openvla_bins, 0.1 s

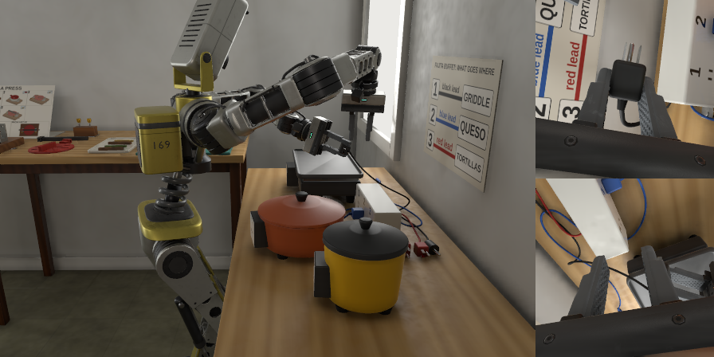R 253 -118 1209, 0 90 43, -99 -7 15, 33. L 229 -90 1312, 79 42 -45, -28 90 34, 27. Base. Camera 504, -1 -96 -29

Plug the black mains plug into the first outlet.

131 132 119 126 128 128 77 126 129 126 118 112 141 0 128 128 128
